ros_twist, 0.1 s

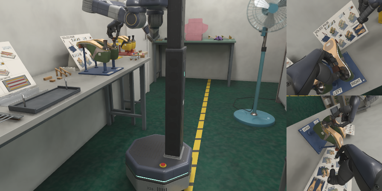R 459 -314 1124, 50 0 -86, 0 100 0, 23, tips 16 21 106, 17 73 108, 6 44 74, -10 40 66, -21 39 60. L 376 -105 1100, 4 -6 -100, -100 1 -4, 18, tips 16 -29 124, 24 -62 125, 6 -62 124, -10 -43 56, -22 -42 51. Base. Camera -371 1422 1203, 31 -89 -32, -95 -32 -3

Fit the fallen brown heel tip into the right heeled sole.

right_twist: {linear: {x: 0.000, y: 0.000, z: 0.000}, angular: {x: 0.00, y: 0.00, z: 0.00}}
right_gripper: {position: 0.023}
right_thumb: {thumb_x: 0.000, thumb_y: 0.000, thumb_z: 0.000}
right_index: {index_x: 0.000, index_y: 0.000, index_z: 0.000}
right_middle: {middle_x: 0.000, middle_y: 0.000, middle_z: 0.000}
right_ring: {ring_x: 0.000, ring_y: 0.000, ring_z: 0.000}
right_little: {little_x: 0.000, little_y: 0.000, little_z: 0.000}
left_twist: {linear: {x: -0.003, y: 0.002, z: 0.007}, angular: {x: 0.00, y: 0.00, z: 0.00}}
left_gripper: {position: 0.003}
left_thumb: {thumb_x: -0.011, thumb_y: 0.057, thumb_z: 0.016}
left_index: {index_x: 0.006, index_y: -0.034, index_z: 0.009}
left_middle: {middle_x: 0.001, middle_y: -0.026, middle_z: 0.006}
left_ring: {ring_x: 0.000, ring_y: 0.000, ring_z: 0.000}
left_little: {little_x: 0.000, little_y: 0.000, little_z: 0.000}
cmd_vel: {linear: {x: 0.000, y: 0.000}, angular: {z: 0.00}}
